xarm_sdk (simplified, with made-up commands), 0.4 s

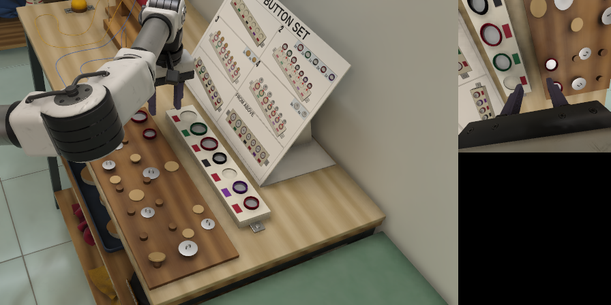R 661 262 63, 1 1 -100, -90 -44 -1, 47. Camera 716 -663 774, 8 74 -67, 100 -2 10
arm.set_servo_cartesian([661.2, 262.4, 63.3, -179.4, 0.3, -63.8])
arm.set_gripper_position(363)

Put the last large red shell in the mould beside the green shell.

arm.set_servo_cartesian([607.2, 278.4, 52.3, -179.6, 0.4, -63.8])
